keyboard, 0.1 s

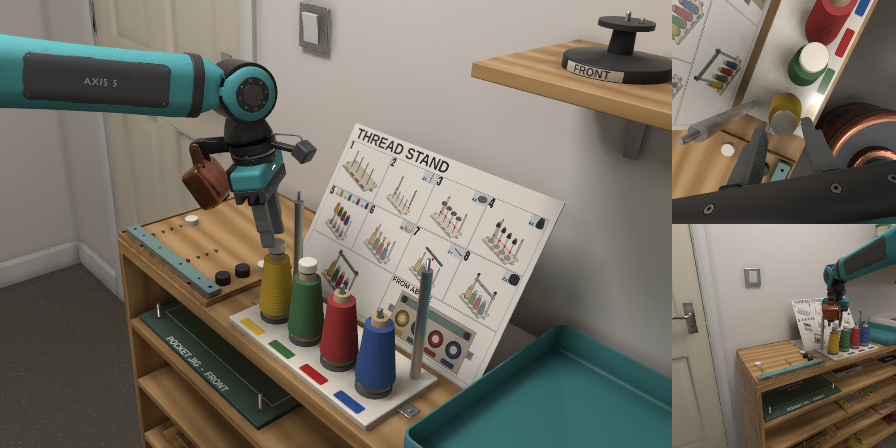R -79 484 909, 20 98 -4, -19 -1 -98, 37. Camera 648, 2 46 89, 100 -4 0

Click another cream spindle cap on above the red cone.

> a12 r5 w10 q1 j1
